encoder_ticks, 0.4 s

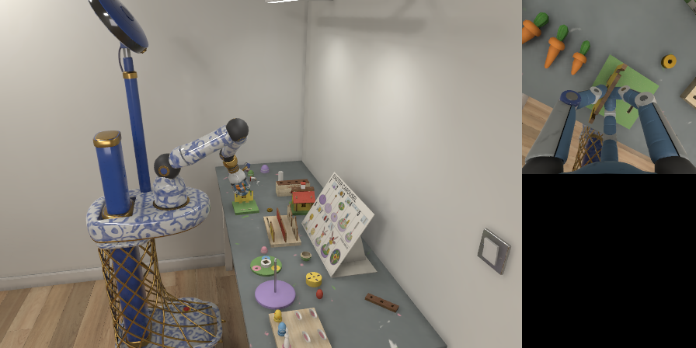R joints 15 60 63 129 -106 51 -152, 422 245 77, 33 13 -93, 5 -99 -12, 2, tips 0 -11 147, 6 6 145, -6 6 145. Torso joints 591. Base. Camera 147 -1571 953, 18 90 -39, 98 -20 -1
2224,2728,2767,3513,843,2632,313,2,0,-11,147,6,6,145,-6,6,145,591,0,0,2048

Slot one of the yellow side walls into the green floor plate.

2216,2741,2751,3510,821,2631,327,0,0,0,141,-4,-2,139,4,-2,138,591,0,0,2048
